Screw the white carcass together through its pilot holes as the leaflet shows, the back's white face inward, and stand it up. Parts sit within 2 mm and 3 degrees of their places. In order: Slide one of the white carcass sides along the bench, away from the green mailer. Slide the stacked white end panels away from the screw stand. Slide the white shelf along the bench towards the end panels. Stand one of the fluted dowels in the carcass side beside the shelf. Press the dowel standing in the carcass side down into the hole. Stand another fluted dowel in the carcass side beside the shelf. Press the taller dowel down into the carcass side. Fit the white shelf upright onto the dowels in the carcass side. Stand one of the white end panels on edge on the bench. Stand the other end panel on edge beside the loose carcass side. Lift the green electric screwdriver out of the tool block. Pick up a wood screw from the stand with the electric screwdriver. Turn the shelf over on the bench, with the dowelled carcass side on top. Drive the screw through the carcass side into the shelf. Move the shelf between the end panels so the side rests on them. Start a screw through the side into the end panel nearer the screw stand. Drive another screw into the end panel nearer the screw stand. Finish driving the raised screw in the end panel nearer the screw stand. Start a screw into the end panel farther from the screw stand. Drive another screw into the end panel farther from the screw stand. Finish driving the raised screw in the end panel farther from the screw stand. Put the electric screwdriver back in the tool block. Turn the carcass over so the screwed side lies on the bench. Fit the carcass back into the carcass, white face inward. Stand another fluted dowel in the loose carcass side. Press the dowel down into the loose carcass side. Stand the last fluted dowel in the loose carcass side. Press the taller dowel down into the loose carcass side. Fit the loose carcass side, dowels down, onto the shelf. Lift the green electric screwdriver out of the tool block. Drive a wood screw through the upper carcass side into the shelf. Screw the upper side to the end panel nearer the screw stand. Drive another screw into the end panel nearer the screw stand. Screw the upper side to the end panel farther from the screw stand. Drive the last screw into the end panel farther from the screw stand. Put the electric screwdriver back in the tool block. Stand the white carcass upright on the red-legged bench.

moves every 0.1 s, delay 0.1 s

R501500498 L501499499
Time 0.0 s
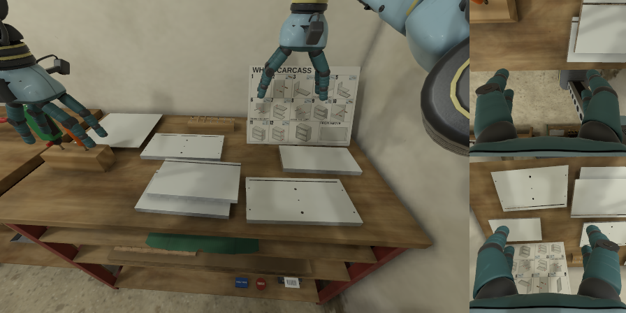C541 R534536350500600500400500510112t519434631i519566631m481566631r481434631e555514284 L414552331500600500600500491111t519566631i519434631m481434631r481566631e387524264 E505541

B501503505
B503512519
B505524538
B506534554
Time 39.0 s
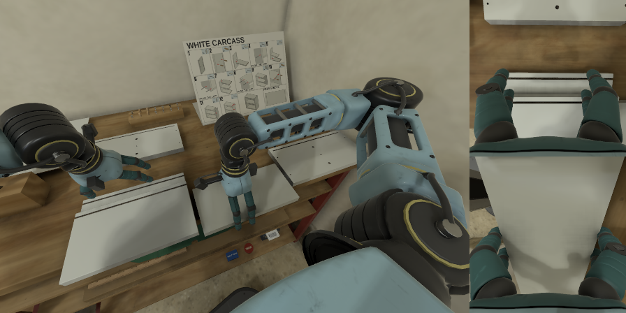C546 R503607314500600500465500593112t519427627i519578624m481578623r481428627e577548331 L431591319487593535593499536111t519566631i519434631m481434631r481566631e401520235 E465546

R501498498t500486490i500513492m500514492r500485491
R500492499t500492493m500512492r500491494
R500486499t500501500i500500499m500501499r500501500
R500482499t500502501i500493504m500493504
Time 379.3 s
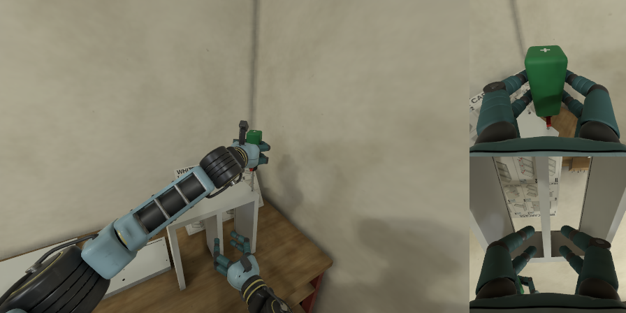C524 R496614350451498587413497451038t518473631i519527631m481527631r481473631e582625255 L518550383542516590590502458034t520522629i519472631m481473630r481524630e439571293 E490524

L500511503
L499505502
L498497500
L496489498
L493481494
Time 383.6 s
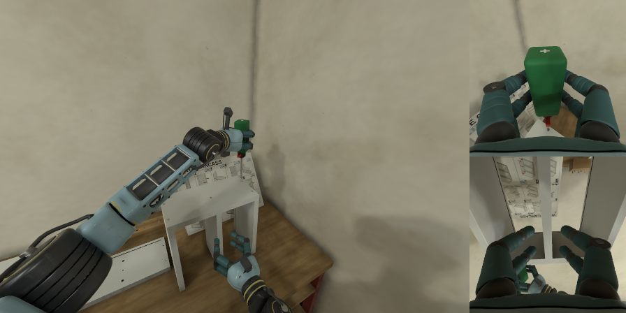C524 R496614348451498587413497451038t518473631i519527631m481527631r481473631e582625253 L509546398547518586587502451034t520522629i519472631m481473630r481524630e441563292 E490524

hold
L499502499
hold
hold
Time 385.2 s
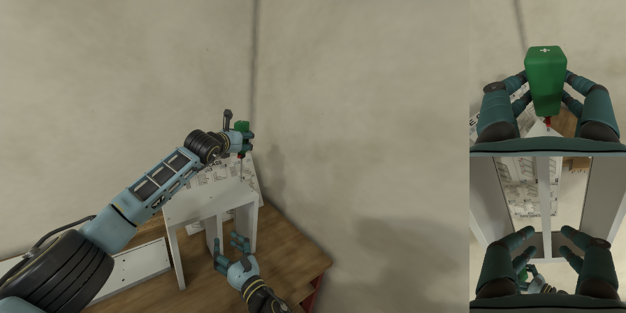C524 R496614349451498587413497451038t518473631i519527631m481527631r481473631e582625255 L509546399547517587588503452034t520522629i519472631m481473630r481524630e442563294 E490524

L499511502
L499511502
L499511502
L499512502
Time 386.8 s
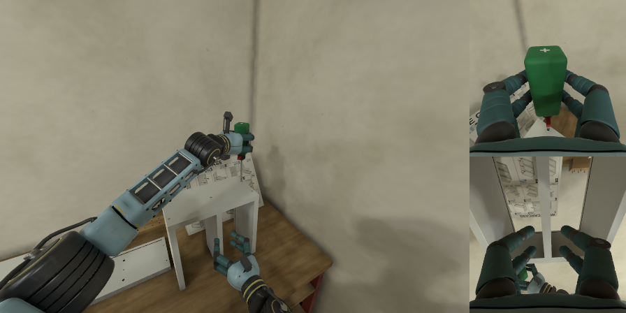C524 R496614349451498587413497451038t518473631i519527631m481527631r481473631e582625255 L509548400547517587588503452034t520522629i519472631m481473630r481524630e441564294 E490524

hold
L499513503
hold
L499513503
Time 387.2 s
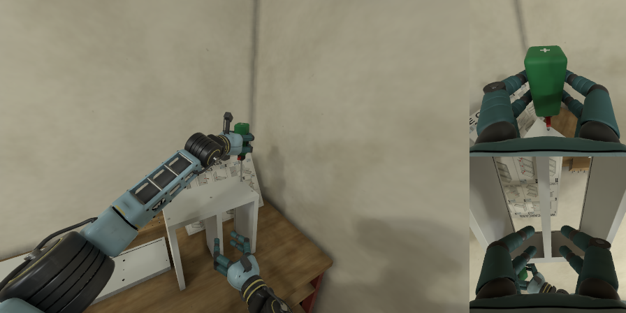C524 R496614349451498587413497451038t518473631i519527631m481527631r481473631e582625255 L509548400547517587588503452034t520522629i519472631m481473630r481524630e442564294 E490524

L499513503
L499513503
L499513503
L499514503
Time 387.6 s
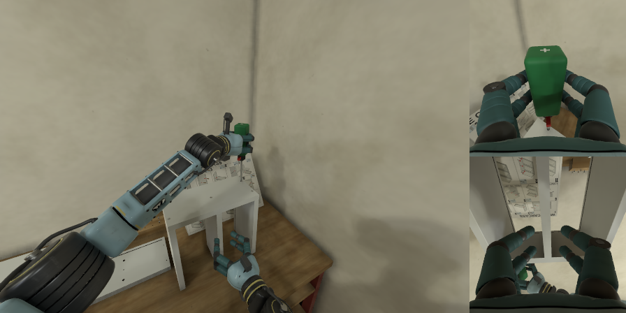C524 R496614349451498587413497451038t518473631i519527631m481527631r481473631e582625255 L509549400547517587588503452034t520522629i519472631m481473630r481524630e441564294 E490524

hold
L499514503
hold
L499514503
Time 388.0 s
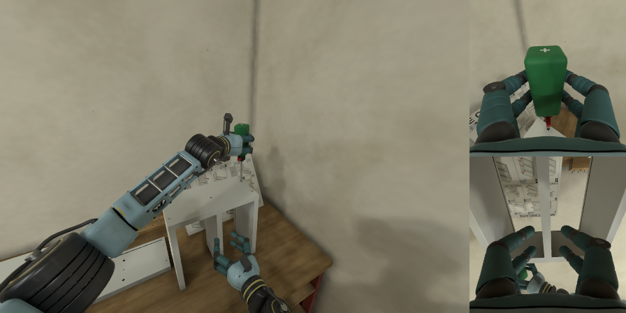C524 R496614350451498587413497451038t518473631i519527631m481527631r481473631e582625255 L509549400547517587588503452034t520522629i519472631m481473630r481524630e441565294 E490524

hold
L499514503
L499515504
hold
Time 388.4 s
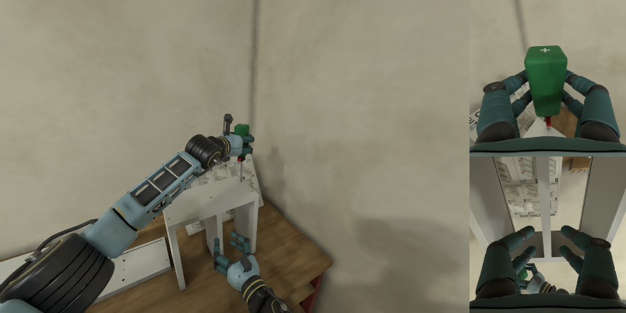C524 R496614350451498587413497451038t518473631i519527631m481527631r481473631e582625255 L509549400546517587588503452034t520522629i519472631m481473630r481524630e441565294 E490524

hold
L500515503
hold
L499515504
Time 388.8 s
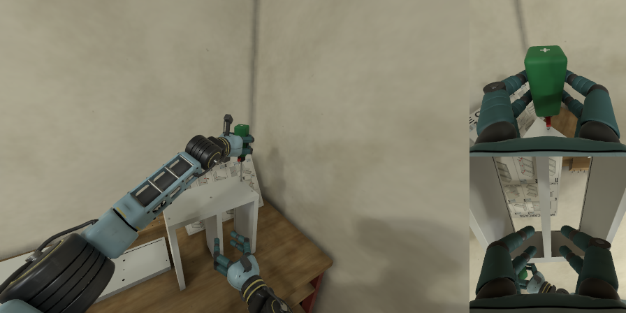C524 R496614350451498587413497451038t518473631i519527631m481527631r481473631e582625255 L509550400546516587588503453034t520522629i519472631m481473630r481524630e441565294 E490524

L499515504
hold
hold
hold
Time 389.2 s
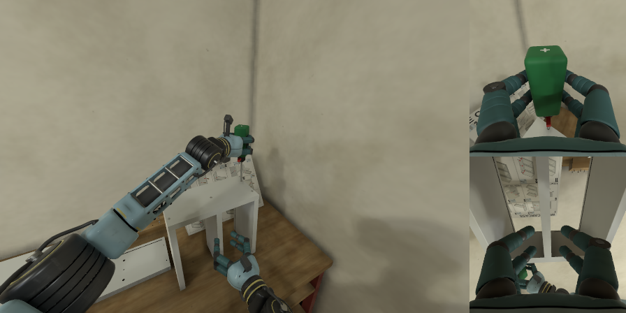C524 R496614350451498587413497451038t518473631i519527631m481527631r481473631e582625255 L509550400546517587588503453034t520522629i519472631m481473630r481524630e441565294 E490524

hold
hold
L499514503
hold
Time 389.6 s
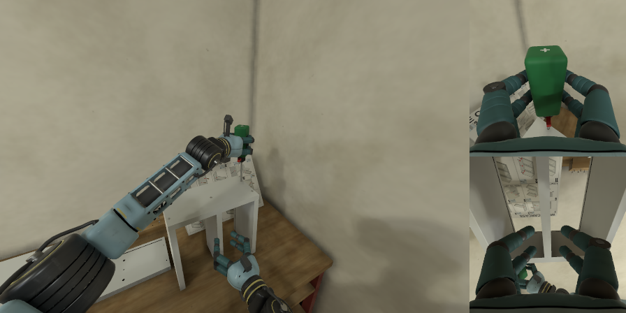C524 R496614350451498587413497451038t518473631i519527631m481527631r481473631e582625255 L509550400546517587588503453034t520522629i519472631m481473630r481524630e441565294 E490524

hold
hold
hold
hold
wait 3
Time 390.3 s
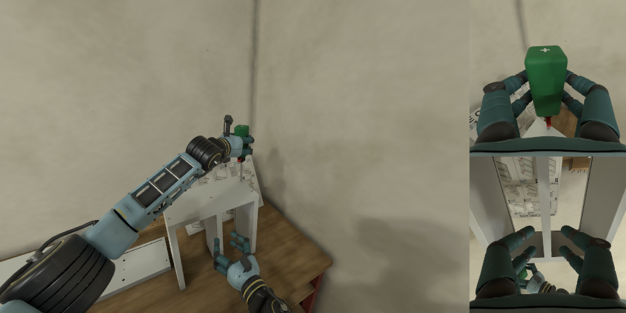C524 R496614350451498587413497451038t518473631i519527631m481527631r481473631e582625255 L509550400546516587588503453034t520522629i519472631m481473630r481524630e441566294 E490524

L500511502
L500506501
L499502499
L499498498
L499498497
hold
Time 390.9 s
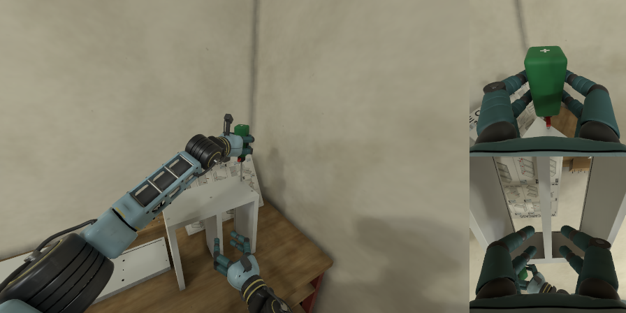C524 R496614349451498587413497451038t518473631i519527631m481527631r481473631e582625254 L509550399546518587588502453034t520522629i519472631m481473630r481524630e441565293 E490524

L499501497
L499504498
L499507500
L499510501
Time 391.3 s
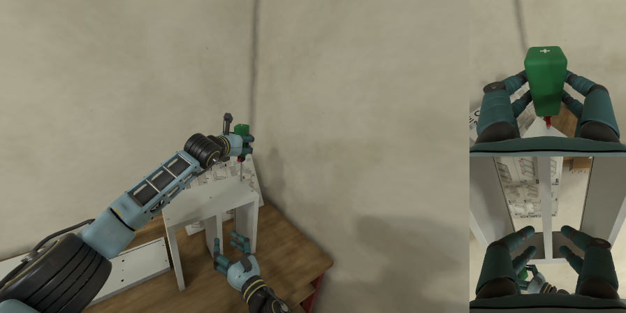C524 R496614349451498587413497451038t518473631i519527631m481527631r481473631e582625253 L509550398547518587588502452034t520522629i519472631m481473630r481524630e440565292 E490524

L500512502
L499513503
L499514504
hold
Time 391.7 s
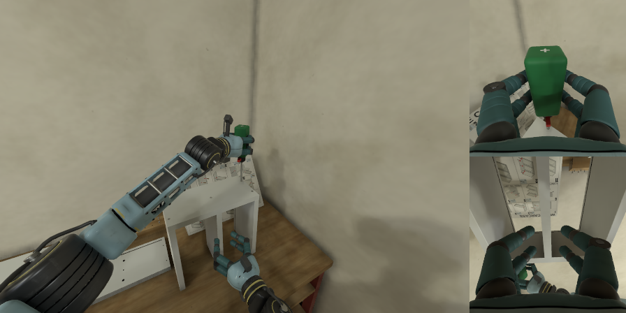C524 R496614349451498587413497451038t518473631i519527631m481527631r481473631e582625255 L509550399547517587588503452034t520522629i519472631m481473630r481524630e441565293 E490524

L499515504
hold
hold
L499510502
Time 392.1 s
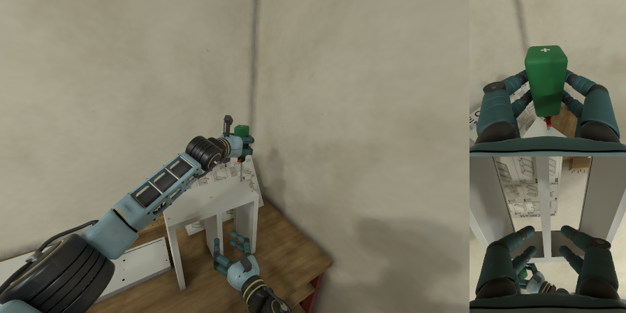C524 R496614350451498587413497451038t518473631i519527631m481527631r481473631e582625255 L509550400546516587588503453034t520522629i519472631m481473630r481524630e441566294 E490524

L499504501
L498497499
L496489497
L493480493
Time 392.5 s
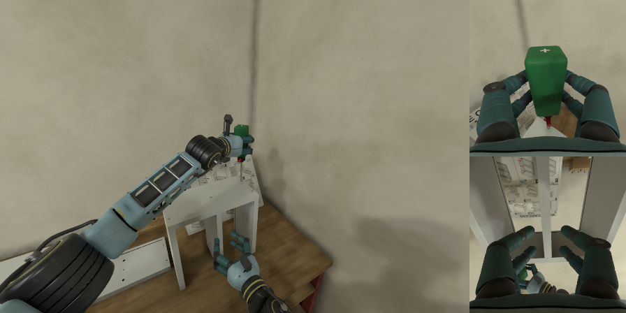C524 R496614349451498587413497451038t518473631i519527631m481527631r481473631e582625255 L509550399546517587588502453034t520522629i519472631m481473630r481524630e441565293 E490524

L489472489
L487470487
L487474488
L489481491
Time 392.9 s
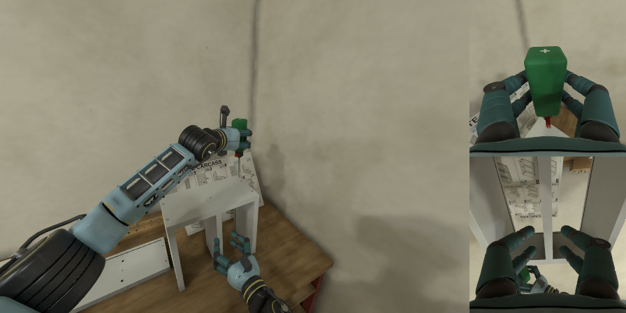C524 R496614348451498587413496451038t518473631i519527631m481527631r481473631e582625253 L507544396547518586588502452034t520522629i519472631m481473630r481524630e438562292 E490524

L492486495
Le499501500
hold
L499497496
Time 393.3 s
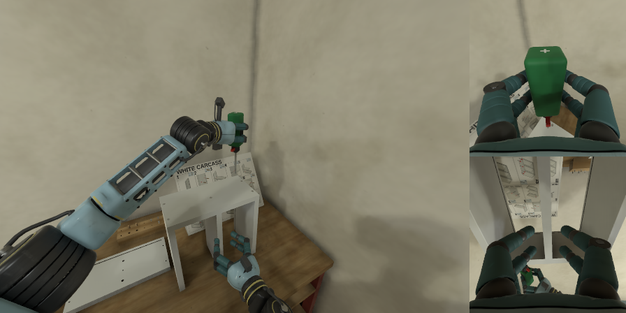C524 R496614348451498587413496451038t518473631i519527631m481527631r481473631e582625253 L504539395547518586587502452034t520522629i519472631m481473630r481524630e436560292 E490524

hold
hold
L499499498
E502501
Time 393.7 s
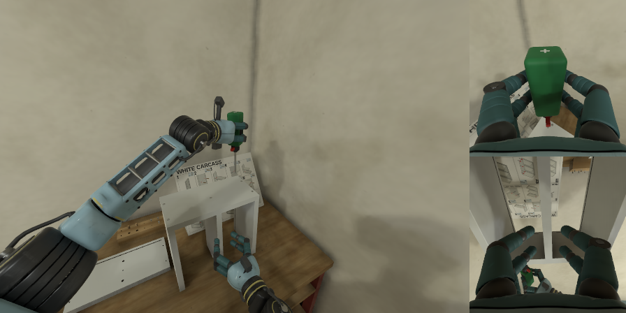C524 R496615348451498587413497451038t518473631i519527631m481527631r481473631e582625253 L504538395547518586587502452034t520522629i519472631m481473630r481524630e436561292 E490524

E517504
E546509
E581516
E613522
E633526
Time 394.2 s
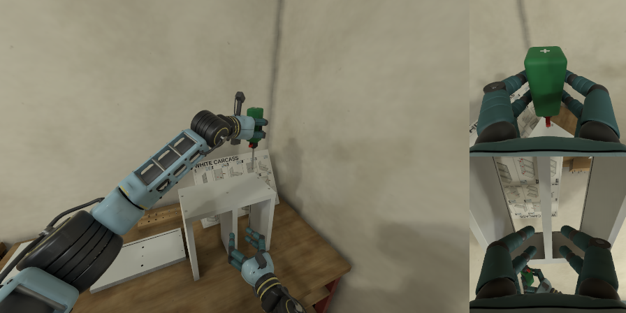C526 R513614348463498593407496463038t518473631i519527631m481527631r481473631e585624241 L527538393559518579580502440034t520522629i519472631m481473630r481524630e445561301 E499525

E638526
E627524
E602519
E565512
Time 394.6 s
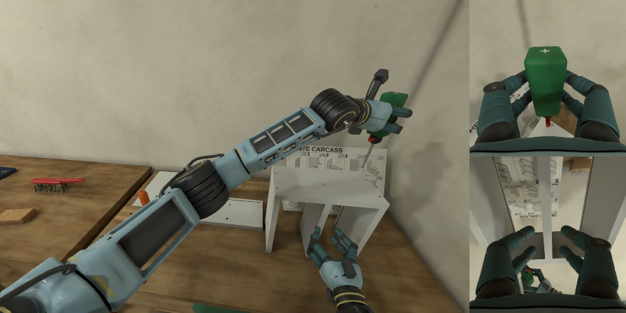C532 R573612326517498598402497517038t518473631i519527631m481527631r481473631e579622197 L609536356591518536537502407034t520522629i519472631m481473630r481524630e491558320 E530532

hold
hold
hold
hold
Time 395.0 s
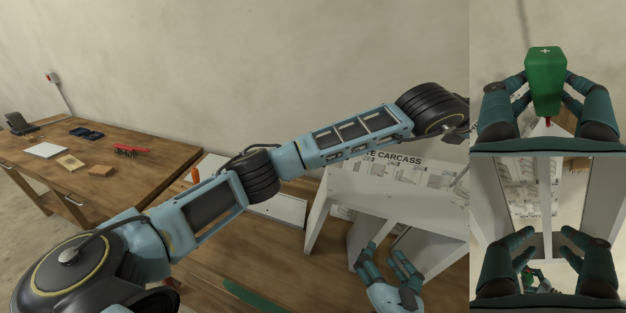C534 R593611308539498592408497539038t518473631i519527631m481527631r481473631e570622181 L634535330597518515515502401034t520522629i519472631m481473630r481524630e511558321 E543534

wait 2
L491499505500499500500
L482498512500498500500
L469498523500496500500
L458497532500494500500
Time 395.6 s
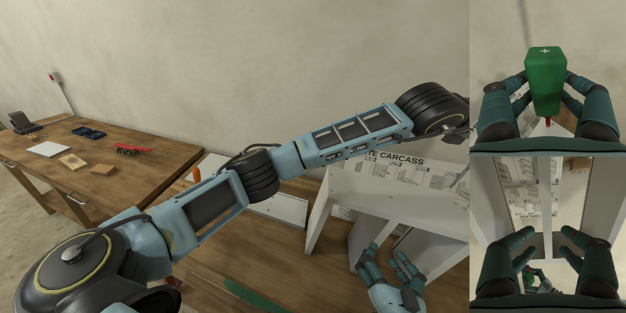C534 R593611308539498592408496539038t518473631i519527631m481527631r481473631e570622181 L633535331597519516515502401034t520522629i519472631m481473630r481524630e510558322 E543534

L447498541500492500500
L438498547500491500500
L432498551500490500500
L429498553500490501500
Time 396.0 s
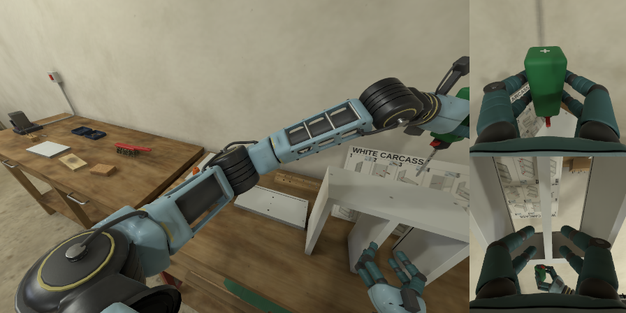C534 R593611308539498592408497539038t518473631i519527631m481527631r481473631e570621181 L619535342596518523523502403034t520522629i519472631m481473630r481524630e499562331 E543534

L427499554500490501500
L426500554500490501500
L426501553499489501500
L425502552500489501500
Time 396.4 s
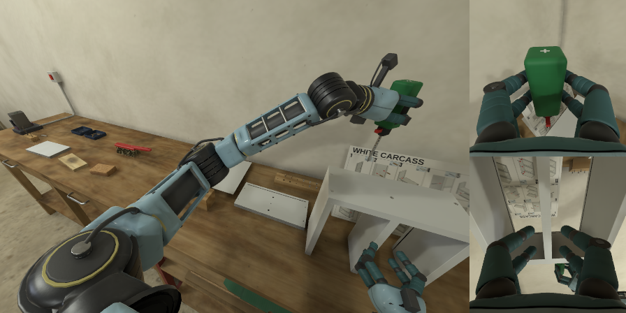C534 R593611307539498592408497539038t518473631i519527631m481527631r481473631e570621181 L597535359593519533533502406034t520522629i519472631m481473630r481524630e482565339 E543534

L425504551500489501500
L424505549500489500500
L423506547500488500500
L422509545500488500500
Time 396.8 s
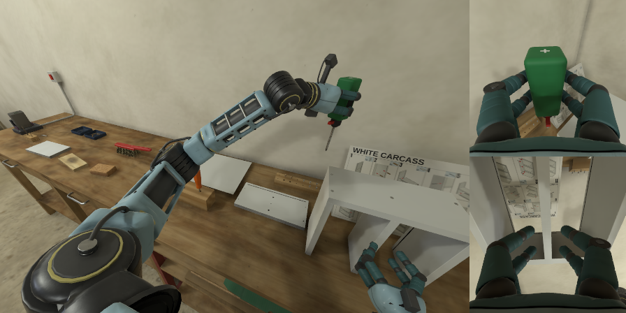C534 R593611307539498592408497539038t518473631i519527631m481527631r481473631e570621180 L574536376588519543544502410034t520522629i519472631m481473630r481524630e463567341 E543534

L421511542500488501500
L420513540500488501500
L418516536500488501500
L418519533500489501500
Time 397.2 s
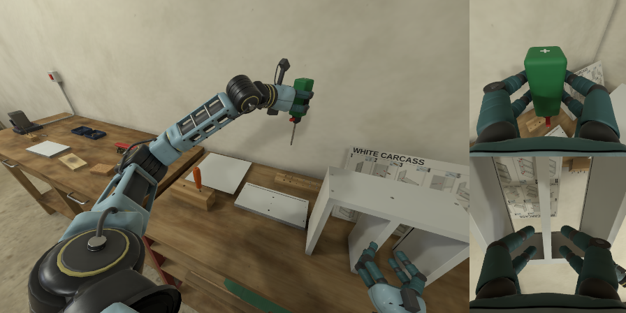C534 R593611308539498592408497539038t518473631i519527631m481527631r481473631e570621180 L550539390582519554554502416034t520522629i519472631m481473630r481524630e442567338 E543534

L417522528500489500500
L417524524500489500500
L417527519500489500500
L418529515500489501500
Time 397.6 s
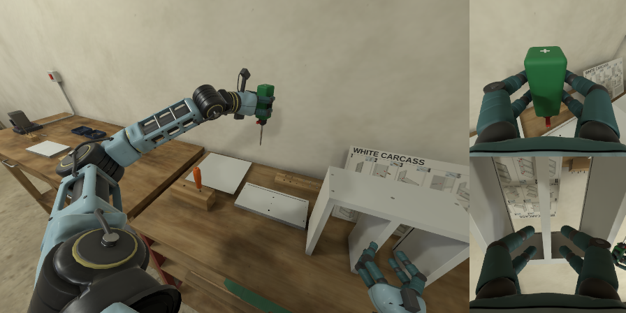C534 R593611308539498592408497539038t518473631i519527631m481527631r481473631e571621180 L525547401575519563564502423034t520522629i519472631m481473630r481524630e421559328 E543534

L419532511500489501500
L419535507500489501500
L419538503500490500500
L419541499500490500500
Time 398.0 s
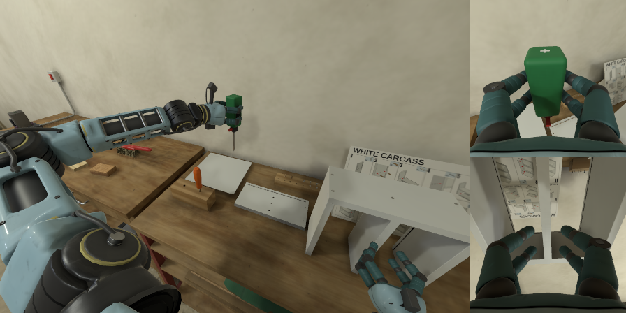C534 R594611308539498592408497539038t518473631i519527631m481527631r481473631e571621181 L500556406567519571572502431034t520522629i519472631m481473630r481524630e408544313 E543534

L420544494500491500500
L422546490500491500500
L425547487500491500500
L430547485500492500500
